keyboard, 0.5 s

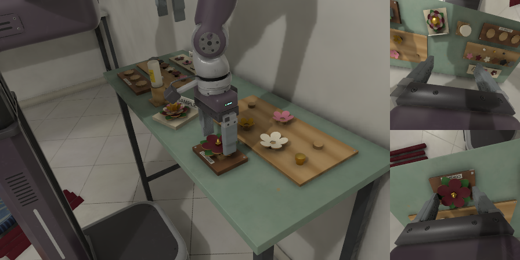R 9 375 529, -1 100 0, -49 0 87, 77. L -85 167 842, 0 100 0, -51 0 86, 94. Base. Camera 423, -6 55 83, 99 11 0

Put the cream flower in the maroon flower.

R> d65 r23 w2 e12 x4
